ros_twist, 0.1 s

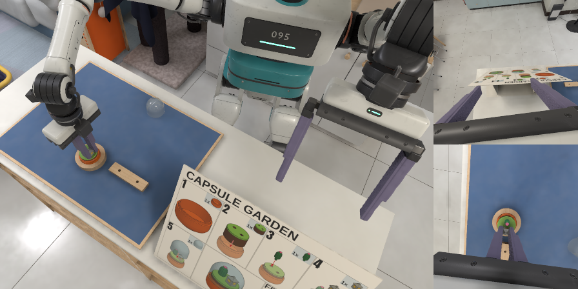R 511 -445 66, 1 0 -100, -94 33 -1, 14. L 636 97 388, 48 -12 -87, -24 -97 0, 128. Base. Camera 864 -54 843, -51 -6 -86, -21 98 6

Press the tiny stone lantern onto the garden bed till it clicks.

right_twist: {linear: {x: 0.002, y: 0.001, z: -0.022}, angular: {x: 0.00, y: 0.00, z: 0.00}}
right_gripper: {position: 0.000}
left_twist: {linear: {x: 0.000, y: 0.000, z: 0.000}, angular: {x: 0.00, y: 0.00, z: 0.00}}
left_gripper: {position: 0.128}
cmd_vel: {linear: {x: 0.000, y: 0.000}, angular: {z: 0.00}}
